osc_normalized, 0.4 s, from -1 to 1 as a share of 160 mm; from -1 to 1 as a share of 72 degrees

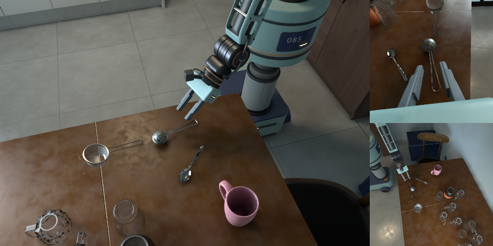R 431 -528 68, 24 -68 -69, -94 -33 0, 32. Camera 977 -666 772, -58 16 -80, 26 96 0

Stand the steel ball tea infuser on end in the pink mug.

[0.006, -0.008, -0.078, 0.000, 0.000, 0.000, 0.19]
